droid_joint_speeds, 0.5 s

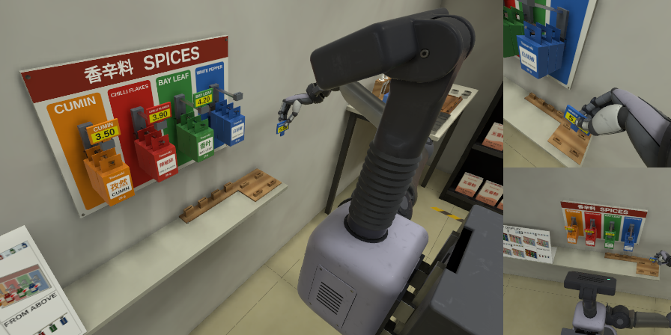R joints 135 90 71 98 -68 -73 18, 458 -330 1092, 0 47 -88, 100 3 2, 0, tips 14 34 105, 18 47 105, 3 46 105, -11 45 102. Torso joints 729. Base. Camera -29 380 1522, 53 -61 -58, -73 -68 4

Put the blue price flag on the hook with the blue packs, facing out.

[0.01, -0.46, 0.41, -0.05, 0.08, -0.19, 0.49, 0.99, 0.000, 0.000, 0.000, 0.000, 0.000, 0.000, 0.000, 0.000, 0.000, 0.000, 0.000, 0.000, 0.000, 0.000, 0.000, 0.000]
